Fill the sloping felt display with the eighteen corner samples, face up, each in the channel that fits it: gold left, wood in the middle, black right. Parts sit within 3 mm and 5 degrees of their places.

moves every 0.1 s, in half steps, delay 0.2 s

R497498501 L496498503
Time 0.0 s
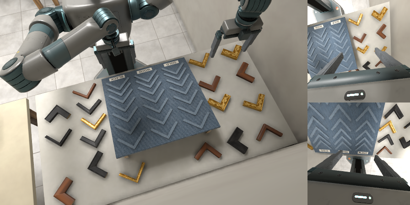C569 R452708379500600500402500479128e380654337 L570686379500600500598500521128e567632463

hold
R496500503
Re502500497 Le502496497
Re502498497 Le505492496
Re503494495 Le506490497
Re504494493 Le508488498
Re504492493 L497500501e510486499
R499500502e503490490 Le513482498
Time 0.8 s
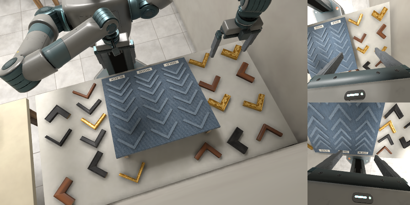C569 R452708379500600500402500479128e380653336 L570685379500600500598500521128e568630463

Re503488490 Le513480498
Re503486490 Le514478499
Re503484490 Le514476499
Re504484489 Le514474499
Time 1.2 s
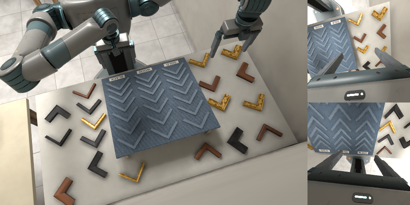C569 R452708379500600500402500479128e381651335 L570686379500600500598500521128e569627464

Re504482489 Le514472499
Re504482489 Le515470497
Re504482489 Le515470497
Re504482489 Le515470497
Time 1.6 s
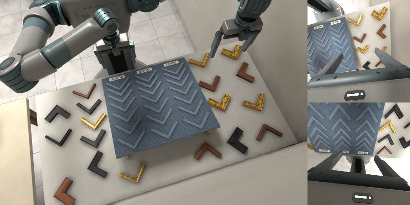C569 R452708379500600500402500479128e381648334 L570686379500600500598500521128e572623464

Re506484490 Le515470497
Re506484490 Le515470497
Re505484491 Le515468494
Re505484491 Le515470494
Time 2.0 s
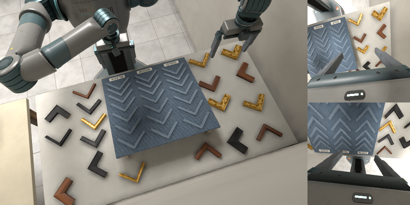C569 R452708379500600500402500479128e382645332 L570686379500600500598500521128e574618464

Re505484491 L498498503e515470494
Re505482491 Le515468494
Re505482491 Le515466494
Re504482493 Le514464492
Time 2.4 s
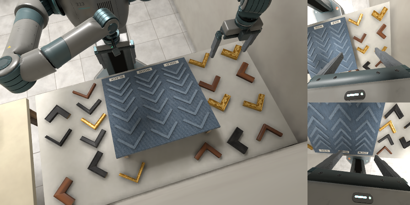C569 R452708379500600500402500479128e383642331 L570686379500600500598500521128e576614464

Re504484493 L496498503e514464492
Re504482493 Le512464491
Re503484495 Le512466491
R497498501e503484495 Le512468491
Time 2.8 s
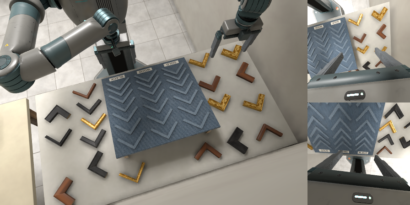C569 R452708379500600500402500479128e383639330 L570686379500600500598500521128e578608463

Re503484495 Le510466490
Re502484497 Le511466488
Re504484497 Le511464488
Re504484497 L496496503e511466488
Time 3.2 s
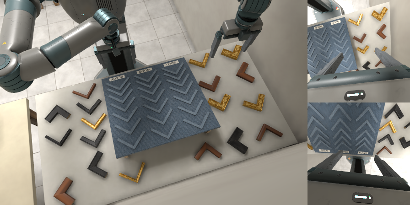C569 R452708379500600500402500479128e384636329 L570686379500600500598500521128e580603462

Re503486499 Le509468489
Re503488499 Le506472490
Re501492498 Le506478490
Re500492500 Le505482491
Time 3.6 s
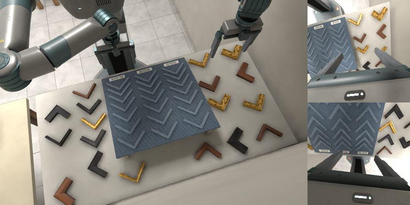C569 R452708379500600500402500479128e384634329 L570686379500600500598500521128e581598461

R496496503e500494500 Le505484491
Re501496498 L496496503
hold
hold
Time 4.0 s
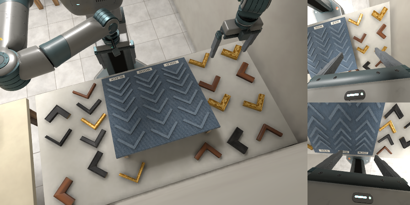C569 R452708379500600500402500479128e384633329 L570686379500600500598500521128e582595460

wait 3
L497496501
L501498498497500498500
L504498493492498498500
L508500486489498496500
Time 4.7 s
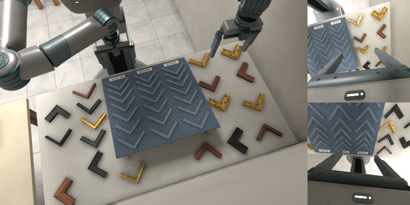C569 R452708379500600500402500479128e384633329 L570686379500600500598500521128e582594460

L513502477484498496500e502510508
L517504470481498494500e502510508
L521504462474496493500e504514514
R497498501 L523502454470496492500e505518519
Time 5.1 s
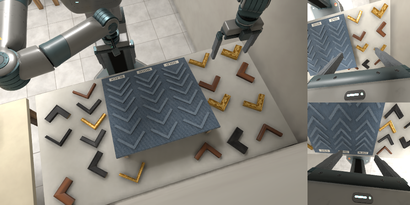C569 R452708379500600500402500479128e384633329 L571686376502600494598500522128e583596462

L526498446464496491500e509528525
L527496439459498491500e509532525
L526490432455498491500e510536528
L527484426450498491500e510538528
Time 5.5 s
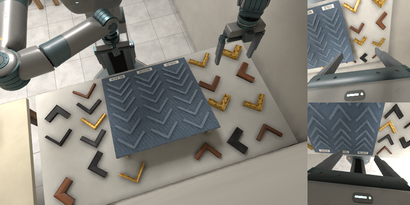C569 R452708379500600500402500479128e384633329 L576687369506598479597500524128e584599466

L526476421448500491500e510542528
L526466416445500492500e510548526
L524458415442500493500e510546528
L522450416439502494500e510552528
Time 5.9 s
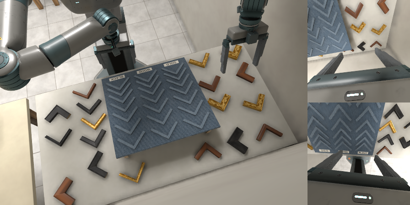C569 R452708379500600500402500479128e384633329 L580685357510588455597502525128e585605470

L520442419439502494500e509556521
L518436423440504497500e509558521
L516430429440506497500e507556516
L514430434442508497500e508560511
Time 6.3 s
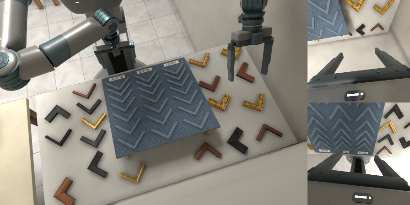C569 R452708379500600500402500479128e384633329 L584678344512570430597506523128e586613474

L510432441445510497500e508560511
L500436450448514499500e507564504
L490442456453518499500e507564504
L477452462457524499500e506564497
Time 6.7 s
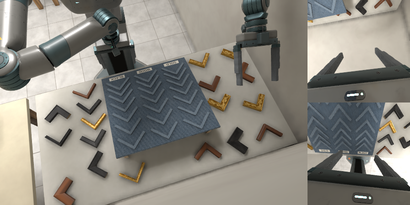C569 R452708379500600500402500479128e384633329 L587668333510546412598511516128e587620476

L464464471462528499500
L451478477469534499500
L436492483476538498500
L425510491483542497500
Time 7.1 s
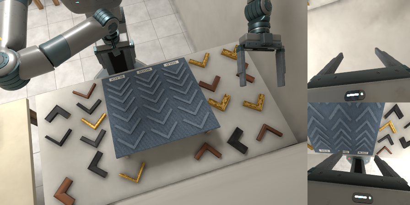C569 R452708379500600500402500479128e384633329 L584661327498524403599513501128e588629476

L417530497490544497500
L413548504498546495500
L411570512507548492500
L414586519515548490500
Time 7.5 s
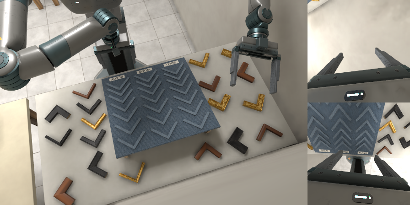C569 R452708379500600500402500479128e384633329 L574662325477515404597511478128e588637473

L420602524523546488500e501540462
L426614530531544485500e500536459
L438624534537540482500e500528454
L451632539541536479500
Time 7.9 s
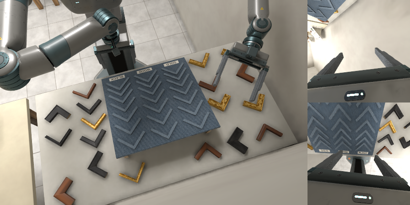C569 R452708379500600500402500479128e384633329 L561676327455523414589509455128e589644468

L469636544545532477500
L483636548549528474500
L500632550550524471500
L514628553552518467500
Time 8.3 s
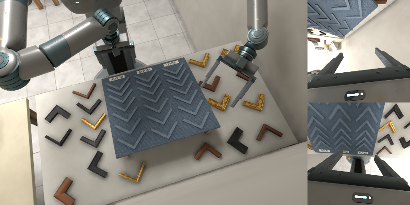C569 R452708379500600500402500479128e384633329 L554696332443545431580511441128e588648461

L530620553552512465500e497510448
L543610554550508464500e497506448
L554598551548504463500
L564586549546502462500
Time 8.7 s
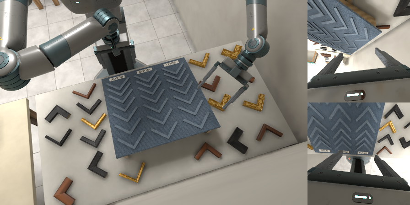C569 R452708379500600500402500479128e384633329 L556716340447570453576515437128e588650454

L570572548545498461500
L574560543540496461500
L576546540536494460500e496498459
L575536537532492463500e496498459
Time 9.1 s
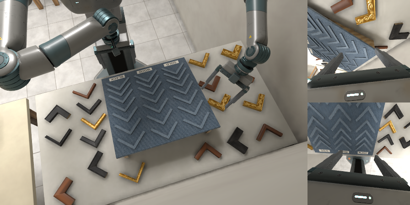C569 R452708379500600500402500479128e384633329 L566730347462588473578515440128e587650448

L574524532529490464500e495496463
L569516529526490466500e496494466
L562510525522492469500
L555506521517492473500
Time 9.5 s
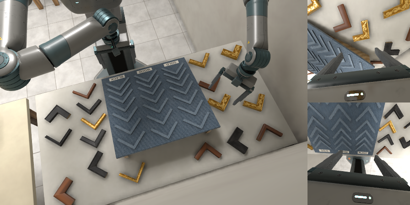C569 R452708379500600500402500479128e384633329 L578736353480597488583510445128e587649444

L546502516514494478500
L538498514512494482500
L528498511508496486500
L517496507506496490500
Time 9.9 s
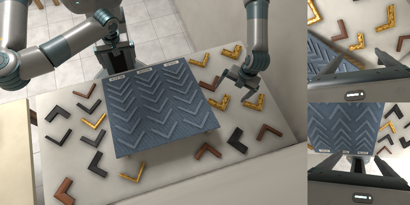C569 R452708379500600500402500479128e384633329 L587738356494600497586503449128e587649441

hold
hold
hold
hold
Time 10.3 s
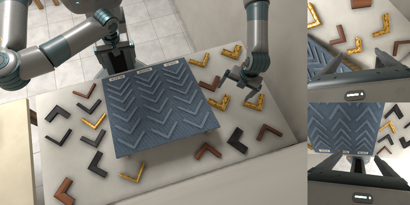C569 R452708379500600500402500479128e384633329 L590738357500600500587500451128e586649440

hold
hold
L495496504
L495494504
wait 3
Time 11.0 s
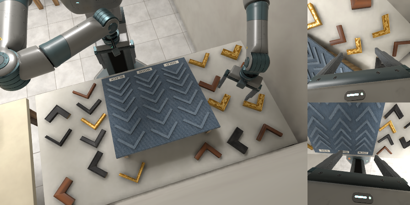C569 R452708379500600500402500479128e384633329 L589737357500600500587500451128e586649440

hold
R489508496500504500460 L493502501500516500460
R477518487500510500460 L489508499500532500460
R462532477500518500460 L483512497500546500460
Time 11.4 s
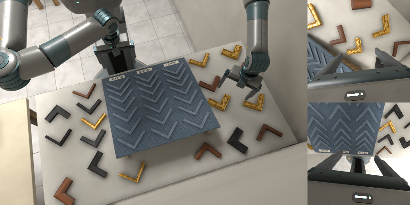C569 R452708379500600500402500479128e384633329 L589737357500600500587500450108e586649440

R450542470500524500500 L481514497500550500464
R442552464500528500500 L481514497500552500500
R437556461498530499460 L483514497498552499500
R435560460498530499460 L484514500498552499500
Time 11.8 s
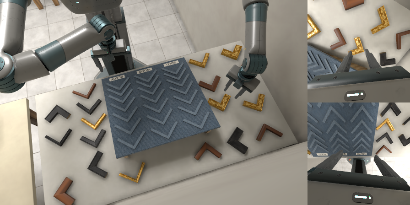C569 R446714375500600500400500490095e376637327 L587740356500600500571500430052e586650439

R434560459498532499460 L484516500500552500500
R434560459500532500480e413536504 L482516499500552500500
R435560457500532500500 L483516497500554500500
R435562457500532500500 L484516496500554500500
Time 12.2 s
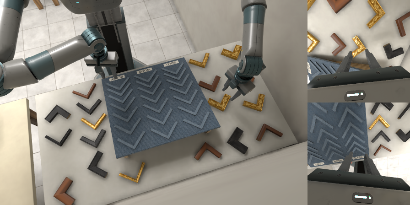C569 R436723368500600500400500507037e362644327 L585742356500600500549500413052e586651438

R436562458500530500500 L483516497500554500500
R436562458500530500500 L483518497500552500500
R436562458498530499500 L483518497498552499500
R436564458497530501500 L483518497498552499500
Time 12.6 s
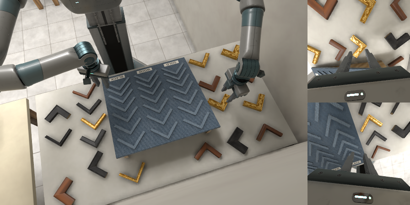C569 R427733361500600501403500523037e349650329 L583745355500600500522500403052e585652437

R435566460499530502500 L483520497498552499500e496502482
R437566461500530500500 L483520497500552500500e495506484
R439566462500530500500 L483522497500552500500e495508481
R441568463498530499500 L481522497500552500500
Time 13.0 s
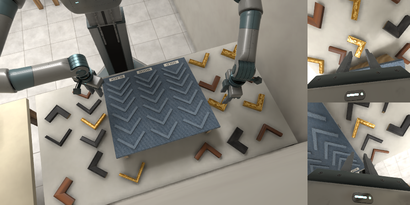C569 R417743355500600500408500539037e338656333 L581749355500600500494500400052e585653435

R444568464498528499500 L481526497500552500500
R454566472498522499500 L483530497500552500500
R466562479500516500500 L485538498500550500500
R479554488 L488548500500538500500
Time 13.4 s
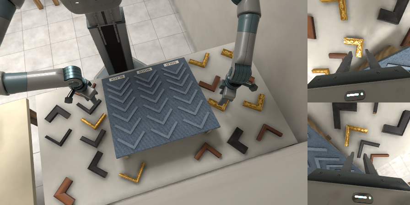C569 R409754349500600500415500552037e329661337 L578753354500600500467500406052e584654433

R490544494e502518505 L491554500498524499500
R494528499 L496542500
hold
R497504501498500499500
